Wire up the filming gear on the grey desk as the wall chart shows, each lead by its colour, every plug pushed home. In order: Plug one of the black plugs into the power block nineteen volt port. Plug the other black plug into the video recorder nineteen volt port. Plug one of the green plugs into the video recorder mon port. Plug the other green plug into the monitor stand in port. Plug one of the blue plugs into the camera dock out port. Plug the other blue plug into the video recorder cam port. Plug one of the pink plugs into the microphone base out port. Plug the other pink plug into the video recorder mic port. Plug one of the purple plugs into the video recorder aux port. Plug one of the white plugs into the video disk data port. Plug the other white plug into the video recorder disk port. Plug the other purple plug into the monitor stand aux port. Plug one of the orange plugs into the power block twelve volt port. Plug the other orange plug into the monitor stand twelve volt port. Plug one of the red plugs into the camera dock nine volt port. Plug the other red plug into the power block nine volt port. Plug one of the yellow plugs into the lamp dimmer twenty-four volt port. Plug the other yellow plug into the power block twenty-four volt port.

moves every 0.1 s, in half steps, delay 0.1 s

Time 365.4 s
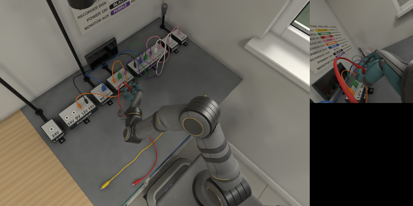C564 R475679358440513579578490561000t514530590i516547592m506538552e532618299

R351522482481520507500
R362538493
R389556505
R419564516t506521487i506478481
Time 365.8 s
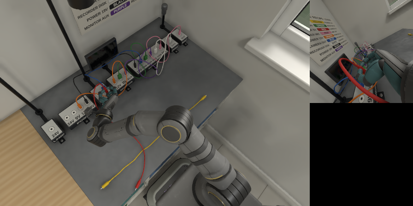C564 R452681356450519585586500551000t513530590i516547592m506538552e518632298

R450560520
R472548520
R487530515
R493516508
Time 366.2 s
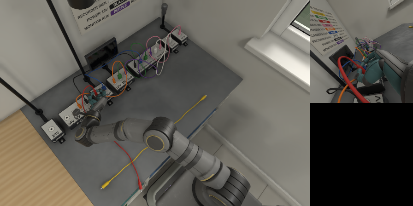C564 R441691358451520585587501550001t515529590i515547592m506538552e510646295

hold
hold
hold
hold
